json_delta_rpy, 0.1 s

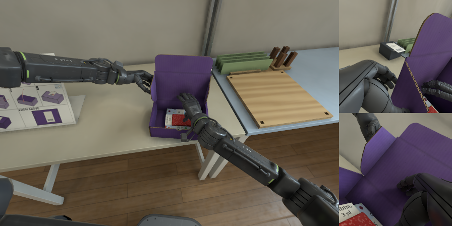R 544 -4 906, 58 33 -75, 70 28 66, 81, tips 12 -12 102, 17 93 102, 3 94 103, -11 93 101, -24 91 83. L 579 120 984, -24 -78 -58, -97 25 7, 45, tips 11 -10 105, 17 -68 105, 3 -68 105, -10 -69 102, -23 -70 92. Base. Head 5 50. Camera 127 9 1379, 63 6 -77, 10 -100 0

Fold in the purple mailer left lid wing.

{"right": {"thumb": {"thumb_x": -1.0, "thumb_y": 1.2, "thumb_z": 0.0}}, "left": {"position": {"x": 1.4, "y": -4.1, "z": 0.0}, "rotation": {"roll": 0.1, "pitch": -0.6, "yaw": 1.2}, "grip": 0.48, "thumb": {"thumb_x": 0.7, "thumb_y": -4.3, "thumb_z": 0.0}, "middle": {"middle_x": 0.0, "middle_y": -1.5, "middle_z": 0.0}, "ring": {"ring_x": 0.0, "ring_y": 3.5, "ring_z": 0.0}, "little": {"little_x": 0.0, "little_y": 3.6, "little_z": 0.0}}}
